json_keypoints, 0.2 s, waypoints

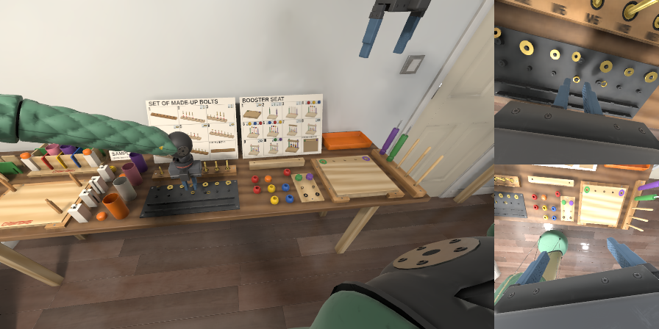R 490 -556 525, 0 0 -100, 0 -100 0, 110. L 700 -37 45, 1 0 -100, -30 -95 0, 24. Base. Camera 138 -38 619, 69 -30 -66, -40 -92 0
{"right": {"points": [490.4, -556.0, 644.7, 490.1, -490.7, 524.8, 490.1, -620.7, 524.6]}, "left": {"points": [699.6, -37.0, 165.1, 693.8, -57.9, 45.1, 707.0, -16.0, 45.2]}, "base": [0.0, 0.0, 0.000]}

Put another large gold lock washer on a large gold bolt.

{"right": {"points": [490.4, -556.4, 644.2, 490.3, -491.1, 524.4, 490.2, -621.1, 524.1]}, "left": {"points": [699.7, -37.4, 164.8, 693.5, -58.0, 44.7, 706.8, -16.1, 44.9]}, "base": [0.0, 0.1, 0.000]}
